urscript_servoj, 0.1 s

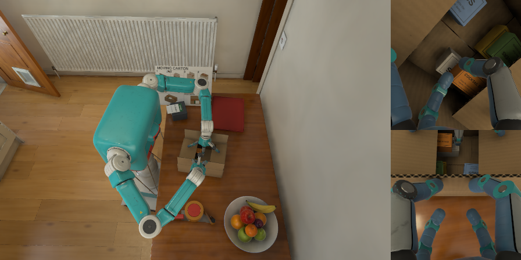R joints 56 58 -47 115 99 -65 104, 419 -121 944, 1 64 -76, 71 -54 -45, 44, tips 0 -29 123, 29 0 123, 0 29 123, -29 0 123. L joints 76 34 -75 99 -97 73 -12, 424 38 843, -1 -22 -98, -1 -98 22, 14, tips 0 14 123, 96 0 109, 0 -14 123, -100 0 105. Torso joints 405. Base. Camera 476 -666 2129, -8 55 -83, 99 17 1
servoj([0.9817, 1.0196, -0.8230, 2.0001, 1.7275, -1.1272, 1.8206]) # right
rq_move(166) # right
set_thumb([0.000, -0.029, 0.123]) # right
set_index([0.029, 0.000, 0.123]) # right
set_middle([0.000, 0.029, 0.123]) # right
set_ring([-0.029, 0.000, 0.123]) # right
servoj([1.3282, 0.6017, -1.3070, 1.7300, -1.6972, 1.2787, -0.2084]) # left
rq_move(226) # left
set_thumb([0.000, 0.014, 0.123]) # left
set_index([0.096, 0.000, 0.109]) # left
set_middle([0.000, -0.014, 0.123]) # left
set_ring([-0.100, 0.000, 0.105]) # left
set_torso([0.405])
set_base([0.000, 0.000, 0.0000])

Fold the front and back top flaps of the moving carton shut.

servoj([1.0214, 0.9807, -0.8527, 1.9967, 1.6892, -1.1410, 1.8761]) # right
rq_move(165) # right
servoj([1.3253, 0.6003, -1.3112, 1.7253, -1.7034, 1.2763, -0.2103]) # left
set_index([0.098, 0.000, 0.107]) # left
set_ring([-0.095, 0.000, 0.109]) # left
set_base([0.000, 0.000, -0.0004])
